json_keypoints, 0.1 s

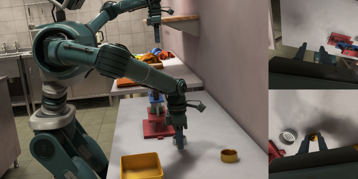R 441 -273 37, -1 0 -100, 0 -100 0, 26. L 436 292 366, 0 0 -100, 0 -100 0, 42. Base. Camera 320 -1334 496, -2 97 -22, 99 -1 -11
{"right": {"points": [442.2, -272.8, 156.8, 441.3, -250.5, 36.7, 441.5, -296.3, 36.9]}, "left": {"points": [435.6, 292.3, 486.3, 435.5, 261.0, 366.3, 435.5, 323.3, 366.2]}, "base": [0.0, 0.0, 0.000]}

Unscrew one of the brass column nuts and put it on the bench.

{"right": {"points": [441.2, -272.5, 152.8, 440.4, -263.0, 32.8, 440.5, -283.3, 32.9]}, "left": {"points": [435.5, 292.2, 486.3, 435.5, 260.9, 366.3, 435.5, 323.2, 366.3]}, "base": [-0.1, -0.2, 0.000]}
